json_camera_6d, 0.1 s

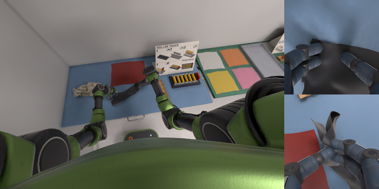R 51 -132 965, 0 41 91, 3 91 -41, 0, tips 0 -4 141, 12 6 144, -12 5 144. L -273 22 1028, 0 41 91, 82 -52 23, 29, tips 0 23 144, 12 -23 146, -12 -23 146. Base. Head -9 66. Camera 1764, 0 -41 -91
{"right": {"position": [0.051, -0.132, 0.965], "rotation": [1.000, -0.026, 0.010, 0.028, 0.911, -0.411], "gripper": 0.000, "thumb": [0.000, -0.004, 0.141], "index": [0.012, 0.006, 0.144], "middle": [-0.012, 0.005, 0.144]}, "left": {"position": [-0.273, 0.022, 1.028], "rotation": [-0.568, -0.750, 0.339, 0.823, -0.518, 0.233], "gripper": 0.029, "thumb": [0.000, 0.023, 0.144], "index": [0.012, -0.023, 0.146], "middle": [-0.012, -0.023, 0.146]}, "base": [0.000, 0.000, 0.000], "head": [-0.149, 1.149]}

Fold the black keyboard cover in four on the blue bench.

{"right": {"position": [0.051, -0.132, 0.965], "rotation": [1.000, -0.026, 0.010, 0.028, 0.911, -0.411], "gripper": 0.000, "thumb": [0.000, 0.015, 0.129], "index": [0.012, -0.011, 0.135], "middle": [-0.012, -0.010, 0.136]}, "left": {"position": [-0.273, 0.023, 1.030], "rotation": [-0.569, -0.749, 0.340, 0.823, -0.519, 0.232], "gripper": 0.002, "thumb": [0.000, 0.007, 0.139], "index": [0.012, -0.011, 0.142], "middle": [-0.012, -0.010, 0.143]}, "base": [0.000, 0.000, 0.000], "head": [-0.149, 1.149]}
